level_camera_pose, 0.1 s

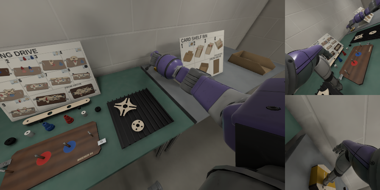R 119 372 745, 42 73 53, -31 -43 85, 96, tips 14 -10 123, 21 106 124, 4 107 126, -12 107 122. L -468 255 -28, 7 94 34, -17 34 -92, 96, tips 15 10 123, 21 -102 125, 4 -104 125, -13 -104 121. Base. Head -34 46. Camera 1288, 0 72 70, 100 0 0
R530593436542573553469457585096t500500500i500500500m500500500r500500500 L383564243507594534483534408096t500500500i500500500m500500500r500500500 B500500500 E500500

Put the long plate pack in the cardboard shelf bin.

R523595433538577552466460585096t510496498 Lt500500501i500498500
